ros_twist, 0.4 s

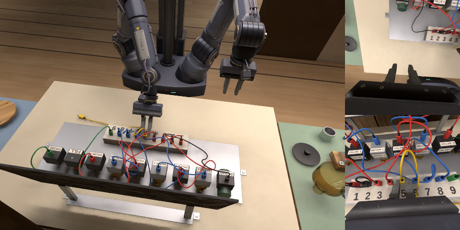R 527 -2 75, 63 0 -78, 1 -100 0, 13. L 415 301 249, -1 -1 -100, 0 -100 1, 31. Base. Camera 1043 158 797, -65 -7 -75, -14 99 3

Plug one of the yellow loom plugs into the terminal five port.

right_twist: {linear: {x: 0.000, y: 0.000, z: -0.025}, angular: {x: 0.00, y: 0.00, z: 0.00}}
right_gripper: {position: 0.000}
left_twist: {linear: {x: -0.001, y: 0.000, z: 0.000}, angular: {x: 0.00, y: 0.00, z: 0.00}}
left_gripper: {position: 0.031}
cmd_vel: {linear: {x: 0.000, y: 0.000}, angular: {z: 0.000}}
